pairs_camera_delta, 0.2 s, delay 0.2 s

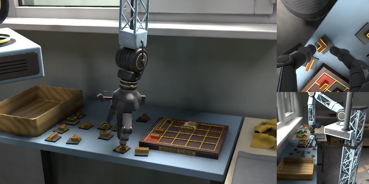R -58 154 1289, -13 96 26, -22 -28 93, 32, tips 0 -28 176, 30 124 157, 0 27 178, -30 124 157. Camera 624, -3 -94 -33

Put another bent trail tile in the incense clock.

position x=+0 y=+13 z=+6 rotation rx=-0.1 ry=-0.1 rz=+0.0 grip=+1 thumb thumb_x=+0 thumb_y=+0 thumb_z=+0 index index_x=+0 index_y=+0 index_z=+0 middle middle_x=+0 middle_y=+0 middle_z=+0 ring ring_x=+0 ring_y=+0 ring_z=+0
